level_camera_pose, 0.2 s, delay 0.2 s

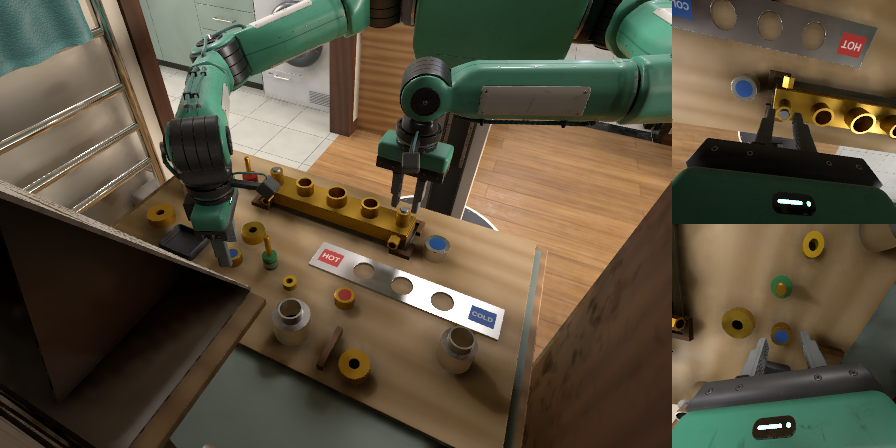R -182 509 461, 1 100 -1, 3 -1 -100, 48. L 129 462 529, -1 100 -2, -90 0 44, 26. Camera 560, 1 70 72, 100 -1 0
R455627365501600499503499400048 L532615382499600498410500544026

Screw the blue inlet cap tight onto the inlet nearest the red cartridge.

R455632366 L532610381500600500410500543026
